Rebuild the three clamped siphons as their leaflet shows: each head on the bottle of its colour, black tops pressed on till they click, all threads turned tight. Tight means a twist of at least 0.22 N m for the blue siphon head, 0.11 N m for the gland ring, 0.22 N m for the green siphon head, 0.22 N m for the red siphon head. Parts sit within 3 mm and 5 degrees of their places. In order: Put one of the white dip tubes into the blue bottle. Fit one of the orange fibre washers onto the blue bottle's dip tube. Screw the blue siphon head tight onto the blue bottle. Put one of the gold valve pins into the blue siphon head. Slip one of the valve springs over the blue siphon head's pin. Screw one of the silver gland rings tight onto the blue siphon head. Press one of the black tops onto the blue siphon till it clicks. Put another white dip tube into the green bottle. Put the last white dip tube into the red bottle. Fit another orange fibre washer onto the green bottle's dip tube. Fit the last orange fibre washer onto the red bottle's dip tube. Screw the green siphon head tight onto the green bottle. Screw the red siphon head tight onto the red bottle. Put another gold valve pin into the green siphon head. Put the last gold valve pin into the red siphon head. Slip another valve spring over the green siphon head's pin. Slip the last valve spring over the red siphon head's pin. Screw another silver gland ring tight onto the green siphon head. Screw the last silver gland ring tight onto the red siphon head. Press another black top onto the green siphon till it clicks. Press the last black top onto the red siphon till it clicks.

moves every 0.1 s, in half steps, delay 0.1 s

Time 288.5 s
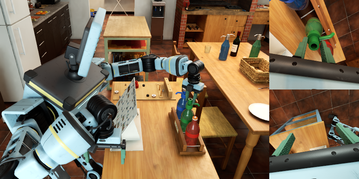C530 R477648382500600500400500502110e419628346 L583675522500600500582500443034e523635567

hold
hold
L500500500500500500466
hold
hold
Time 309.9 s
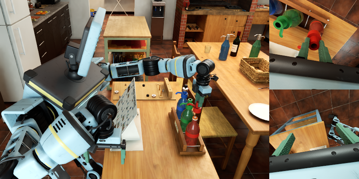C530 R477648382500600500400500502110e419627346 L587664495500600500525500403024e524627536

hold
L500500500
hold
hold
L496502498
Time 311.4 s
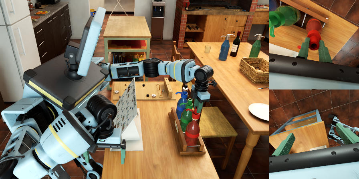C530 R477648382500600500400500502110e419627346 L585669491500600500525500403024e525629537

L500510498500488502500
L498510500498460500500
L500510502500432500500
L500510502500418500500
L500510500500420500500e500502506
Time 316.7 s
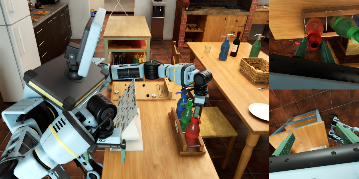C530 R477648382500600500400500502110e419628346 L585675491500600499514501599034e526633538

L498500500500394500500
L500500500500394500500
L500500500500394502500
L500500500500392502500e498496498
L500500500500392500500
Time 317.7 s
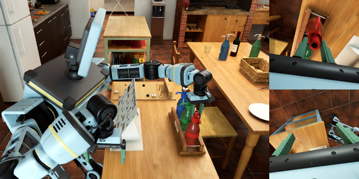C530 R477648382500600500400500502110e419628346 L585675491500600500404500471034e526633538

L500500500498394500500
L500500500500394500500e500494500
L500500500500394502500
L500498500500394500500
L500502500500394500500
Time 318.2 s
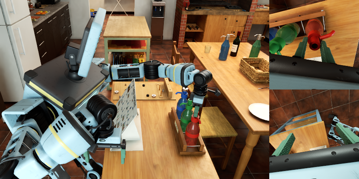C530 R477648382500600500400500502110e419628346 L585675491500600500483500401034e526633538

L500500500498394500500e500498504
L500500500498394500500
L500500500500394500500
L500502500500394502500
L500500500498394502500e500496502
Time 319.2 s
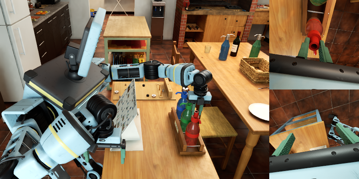C530 R477648382500600500400500502110e419628346 L585675491500600500600500498025e526633538

L500500500500518500500
L500500500500558500500
L500500498500592500500
L500500500500606500500e500494498
L500500500500606498500
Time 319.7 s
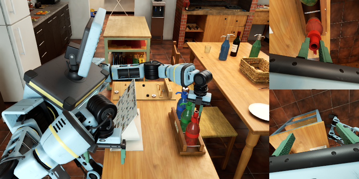C530 R477648382500600500400500502110e419628346 L585675491500600500588500452024e526633538

L500500500500606498500
L500500500500606498500
L500500500500606498500
L498500500500606498500e502496502
L498500502500608498500
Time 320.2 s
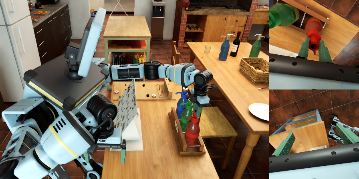C530 R477648382500600500400500502110e419628346 L585675491499600500517500401024e526634538

L498500502500608498500
L498500502500608498500
L500500502500606498500
L500500504500606498500e500494506
L500500504500606498500
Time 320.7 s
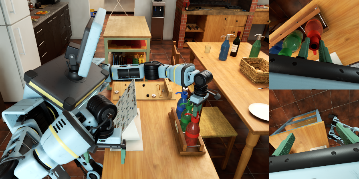C530 R477648382500600500400500502110e419628346 L585675490499600500425499433024e526634538

L500500504500606498500
L500500504500606498500
L502500504500606498500
L502500504500606498500e500496504
L502500504500606496500
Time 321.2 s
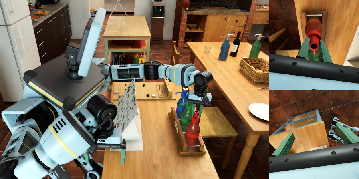C530 R477648382500600500400500502110e419628346 L585675490499600500407499537024e526633537

L502500504500606496500
L504500504500606498500
L504500504500606498500
L504500502500606498500e498496504
L504500502500606498500
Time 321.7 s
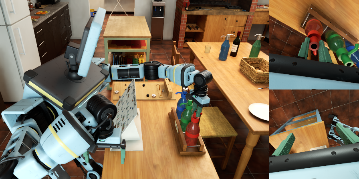C530 R477648382500600500400500502110e419628346 L584676491499600500480499598024e526633538

L504500502498606498500
L504500502498590498500
L504500500498550498500
hold
hold
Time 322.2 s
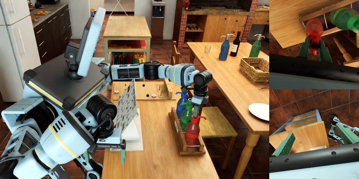C530 R477648382500600500400500502110e419627346 L584676491499600501550500586024e526634538

L504500500498498498510
hold
hold
hold
L500500500500498500500
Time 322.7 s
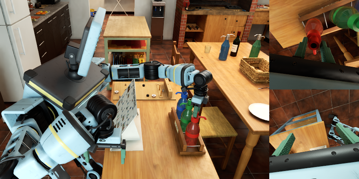C530 R477648382500600500400500502110e419627346 L585676491500600500550500587034e526634538

L500500500500466500500
L500500500500424500500e500494502
L500500500500400500500
L500498500500396500500
L500498500498396500500
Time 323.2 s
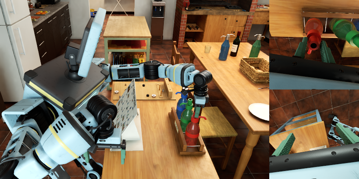C530 R477648382500600500400500502110e419628346 L585676491500600500504500600034e526633538

L500500500498396500500e500500504
L500500500500396502500
L500500500500396502500
L500504500500396500500e500498502
L500500500500398500500
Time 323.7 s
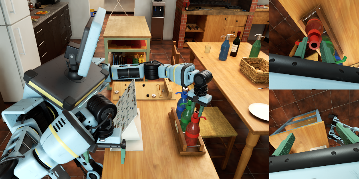C530 R477648382500600500400500502110e419628346 L585675491500600500419500559034e526634538

L500498500500396500500
L498500500498396502500
L500500500498396502500e500498502
L500500502500396500500
L500500500500396500500
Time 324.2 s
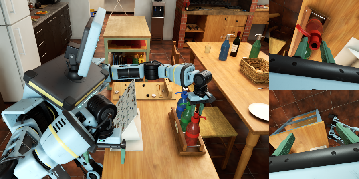C530 R477648382500600500400500502110e419628346 L585676491500600499406500467034e526633538

L500500500500396500500
L500500500500394502500e498498498
L500500500498396502500
L500500500498396500500
L500500500500396500500
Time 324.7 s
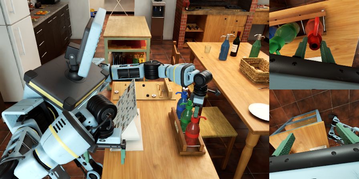C530 R477648382500600500400500502110e419628346 L585676491500600500476500403034e526633538

L500500500500398500500e500492498
L500500500500396500500
L500498500498394500500
L500502500498400502500
L500500500500432502500
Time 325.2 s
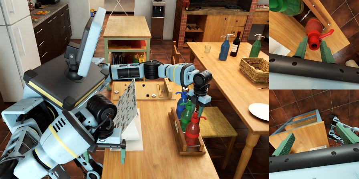C530 R477648382500600500400500502110e419628346 L585675491500600500574500433034e526633538

L500500500500472500500
L500500500
L500500500500500500466
hold
hold
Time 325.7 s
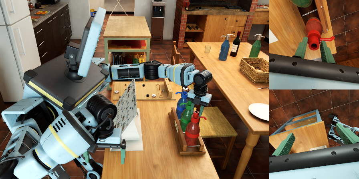C530 R477648382500600500400500502110e419628346 L585675491500600500587500450030e526633538

hold
L500500500500504500500
L500500500500536500500
L500502500500576500500
L500502500500598498500e502494502
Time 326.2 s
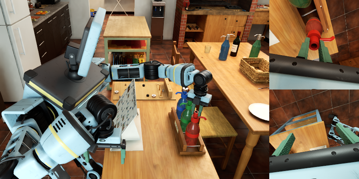C530 R477648382500600500400500502110e419628346 L585675491500600500581500441024e526634538

L500502500500604498500
L500502500500604498500
L500500500500604498500
L500500502500604498500
L500500502500604498500e502496502
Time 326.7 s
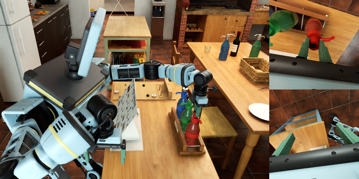C530 R477648382500600500400500502110e419628346 L585675491499600500499500400024e526633538

L500500502500604498500
L500500502500604498500
L500500502500604498500
L500500502500606498500e497498508
L500500504500604498500
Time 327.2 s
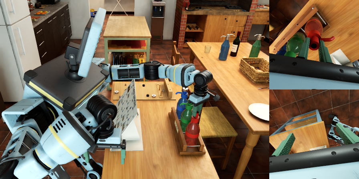C530 R477648382500600500400500502110e419628346 L585676491499600500416499446024e526634538

L500500504500604498500
L502500504500602498500
L502500504500604498500e500500504
L502500504500604498500
L502500502500604496500
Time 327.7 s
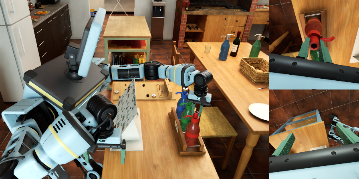C530 R477648382500600500400500502110e419628346 L585676491499600500413499549024e526634537

L502500502498604496500e501496510
L502500502498604498500
L502500502500604498500
L502500502500606498500
L502500502498604498500
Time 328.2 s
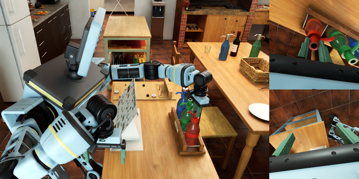C530 R477648382500600500400500502110e419628346 L584676491499600500482499598024e526633538

L502500502498600498500e502496506
L502500502498570498500
L502500500498528498500
hold
hold
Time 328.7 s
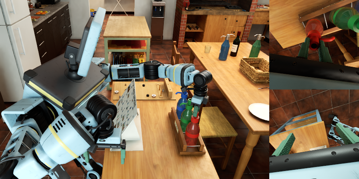C530 R477648382500600500400500502110e419628346 L584676491499600500550500587024e526633538

L502500500500500498510
hold
L502500500
L502500500498500500500
L500500500498484500500
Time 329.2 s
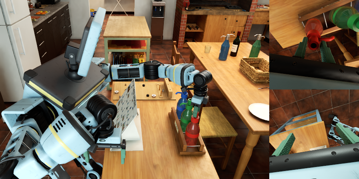C530 R477648382500600500400500502110e419628346 L585676491500600500550500587034e526633538

L500500500500442500500
L500500500500408500500
L500500498500394500500e500498498
L500500500500394502500
L500500500498394500500
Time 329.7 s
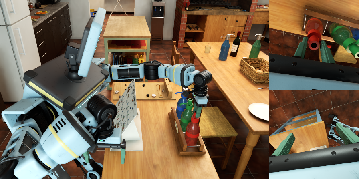C530 R477648382500600500400500502110e419628346 L585676491500600500483500599034e526633538

L500500500498394500500e502496502
L500502502500392502500
L500498500500394500500
L498500498500394500500
L498500500500394500500
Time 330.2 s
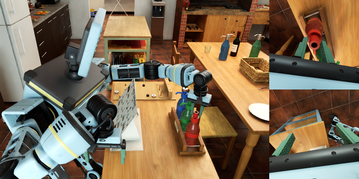C530 R477648382500600500400500502110e419628346 L585676491500600500404500529034e526634538

L500500500500394502500e498496498
L500500500498394502500
L500500500498392500500
L500500500500394500500
L500500500500394502500e496496500
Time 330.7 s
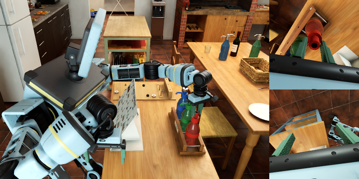C530 R477648382500600500400500502110e419628346 L585676491500600500418500443034e526634539

L500500500500392500500
L500498500500392500500
L500502500498392502500
L500500500498394500500
L500502502500394500500e502496500
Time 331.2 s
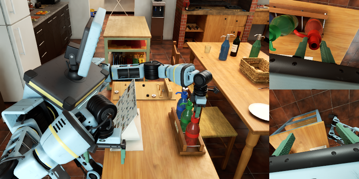C530 R477648382500600500400500502110e419628346 L585676491500600500505500400034e526634538

L500500500500394502500
L500498500500392500500
L500500498498392500500
L500500500498394500500e502498502
L500500502500394500500
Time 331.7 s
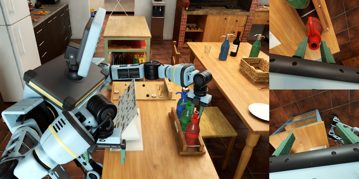C530 R477648382500600500400500502110e419628346 L585676491500600500591500459034e526634538

L500500500500410500500
L500500500500452500500
L500500500500484500500
L500500500
L500500500500502500466
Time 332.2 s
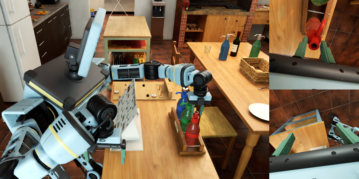C530 R477648382500600500400500502110e419628346 L585676491500600500600500501034e526634538

hold
hold
hold
L500500500500516500500
L500500500500556500500e500494500
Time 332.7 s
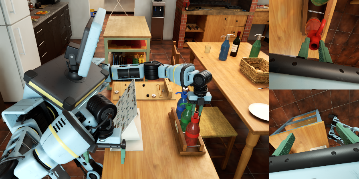C530 R477648382500600500400500502110e419628346 L585676491500600500600500499024e526634538

L500500500500590500500
L500500500500600500500
L500500500500602500500
L500500500500604498500
L500500500500602498500e500496504
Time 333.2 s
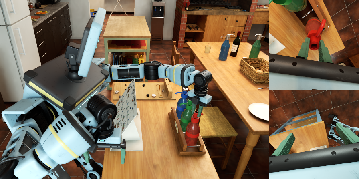C530 R477648382500600500400500502110e419628346 L585676491500600500565500424024e526634538

L500500500500604498500
L500500500500604498500
L500500502500604498500
L500500502500604498500e502496502
L500500502500602498500
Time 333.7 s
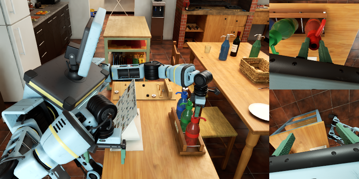C530 R477648382500600500400500502110e419628346 L585676491499600500473500404024e526634538

L500500502500602498500
L500500502500604498500
L500500502500602498500
L500500504500602498500e502496504
L500500504500604498500
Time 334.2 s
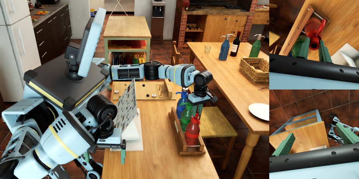C530 R477648382500600500400500502110e419628346 L585676491499600500403499476024e526634538

L502500504500604498500
L502500504500604498500
L502500504500604498500e497494508
L502500504500602498500
L502500504498604498500
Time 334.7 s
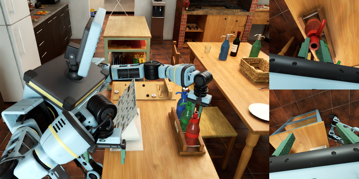C530 R477648382500600500400500502110e419628346 L585676491499600500420499560024e526633537

L502500502498594498500
L504500502498570498500
L504500502498544498500
L504500502498522498500
hold
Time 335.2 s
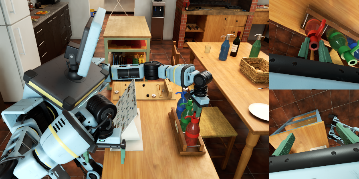C530 R477648382500600500400500502110e419628346 L584676491499600500472499596024e526634538

hold
L500500500500500500500
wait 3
L500500500500500500512
hold
hold
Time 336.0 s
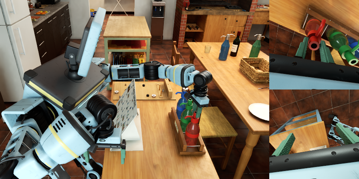C530 R477648382500600500400500502110e419628346 L584676491499600500473500596036e526634538

hold
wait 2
L502476502500502498500
L502450506500500498500
L488438525500492498500
L474444548500484500486
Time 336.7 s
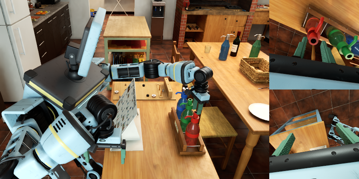C530 R477648382500600500400500502110e419628346 L584669492500600500472500596036e525631537

L466462576500478500500
L461480591498474500500
L460496599500472502500e481506615
L464506599500470502500e474508606
L466510602500470502500e470516600
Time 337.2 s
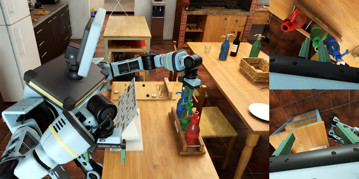C530 R477648382500600500400500502110e419628346 L575662514501600500451500587022e523630562

L468512602500470502500e465516593
L470520602500472502500e459518589
L474518602500472502500e453516585
L476522600500472502500
L476522600500470502500
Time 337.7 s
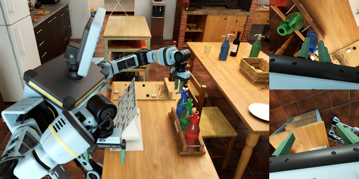C530 R477648382500600500400500502110e419628346 L566666542500600500429500571022e513634588

L478522601500470500500
L480524601500472500500
L482526601500472502500
L482526601500470502500
L484526601500470500500
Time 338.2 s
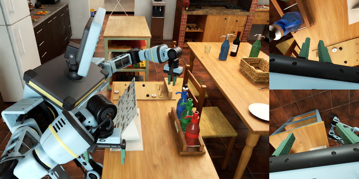C530 R477648382500600500400500502110e419628346 L560674572500600499411500546022e495640608

L486526601502472500500
L486528601502472500500
L488530601500472500500
L488530601500470500500
L490530600500470500500
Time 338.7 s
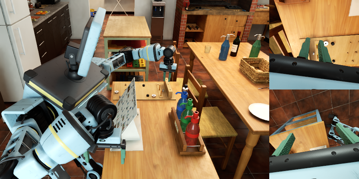C530 R477648382500600500400500502110e419628346 L556681597500600500403500523022e485642615

L490530602500472500500
L492532602500472500500
L494534602500470500500
L494534600502470500500
L496536600502472500500
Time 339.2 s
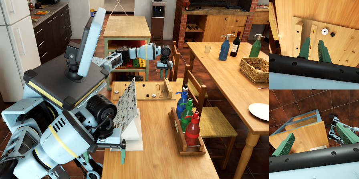C530 R477648382500600500400500502110e419628346 L553690627500600500400500492022e477643619

L496542596500472500500
L499552592500470498500
L500560582502472498500
L502574556500474500500
L501582532500476500500
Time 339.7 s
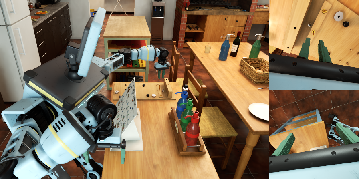C530 R477648382500600500400500502110e419628346 L552705650500600499406500466022e484645616

L503566512502486500500
L502544502502494500500
L500520498
hold
hold
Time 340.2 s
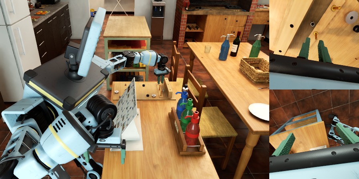C530 R477648382500600500400500502110e419628346 L552716652500600500408500460022e486648614

hold
L496520496498500500495
L492536493
L494536496500500500500
L498526498
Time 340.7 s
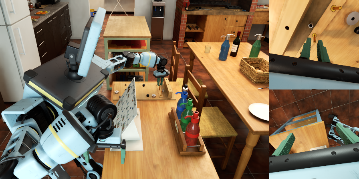C530 R477648382500600500400500502110e419628346 L551720651500600500408500460017e486649614

L500516500
hold
L500500500
L500500498500500500483
L500500500
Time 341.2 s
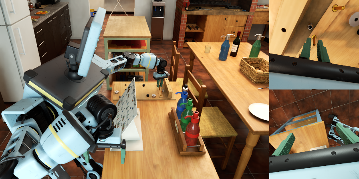C530 R477648382500600500400500502110e419628346 L551723651500600500408500460017e486650614

hold
hold
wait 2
L502470500
L504438498500502500500
L513414493500508500500
